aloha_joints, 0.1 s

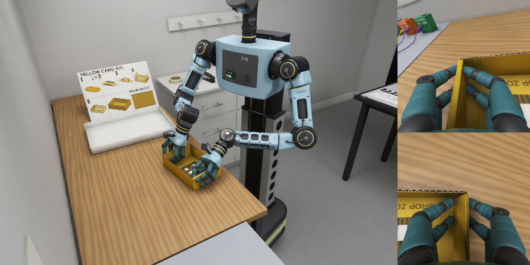R joints 27 15 -52 102 3 -100 144, 485 -89 34, 44 -20 -88, -12 -98 16, 18, tips 19 -23 130, 19 11 129, -19 9 130, -19 -25 130. L joints 9 27 -52 109 -35 -63 149, 512 117 35, 89 7 -45, -3 -98 -22, 4, tips 19 5 127, 19 -15 130, -19 -9 129, -19 10 128. Torso joints 729. Base. Camera 1099 746 753, -60 -62 -50, -70 71 -4
[0.154, 0.479, -0.907, 1.901, -0.617, -1.102, 2.600, 0.03, 0.019, 0.005, 0.127, 0.019, -0.015, 0.130, -0.019, -0.009, 0.129, -0.019, 0.010, 0.128, 0.478, 0.264, -0.908, 1.789, 0.053, -1.747, 2.518, 0.16, 0.019, -0.023, 0.130, 0.019, 0.011, 0.129, -0.019, 0.009, 0.130, -0.019, -0.025, 0.130, 0.729, 0.000, 0.000, 0.000]

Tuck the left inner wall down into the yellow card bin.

[0.154, 0.478, -0.912, 1.896, -0.630, -1.103, 2.600, 0.00, 0.019, -0.002, 0.123, 0.020, 0.017, 0.111, -0.019, 0.010, 0.119, -0.019, -0.017, 0.111, 0.451, 0.296, -0.936, 1.834, -0.010, -1.698, 2.553, 0.15, 0.019, -0.022, 0.130, 0.019, 0.010, 0.130, -0.019, 0.007, 0.129, -0.019, -0.024, 0.130, 0.729, 0.000, 0.000, 0.000]
